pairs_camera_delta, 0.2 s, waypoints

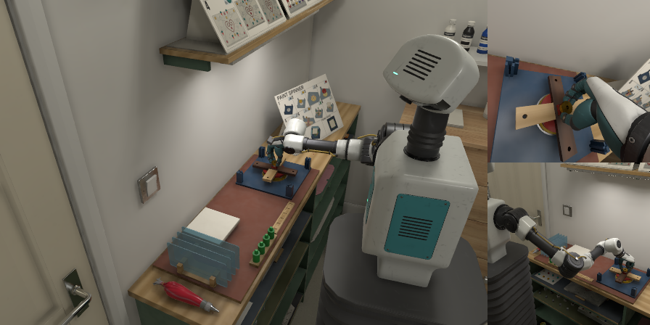R 134 -3 1640, 0 85 53, -50 -46 74, 21, tips 14 29 124, 24 65 125, 6 65 126, -9 40 58, -21 41 52. Base. Camera 970, -1 -84 -54

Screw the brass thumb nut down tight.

position x=+0 y=+1 z=-1 rotation rx=+0.3 ry=+21.9 rz=+13.1 grip=-14 thumb thumb_x=+4 thumb_y=+20 thumb_z=-6 index index_x=-2 index_y=-11 index_z=-3 middle middle_x=+0 middle_y=-12 middle_z=-5 ring ring_x=-1 ring_y=+1 ring_z=-1 little little_x=+0 little_y=+1 little_z=-1 | base forward=+0 left=+0 turn_left=+0.0
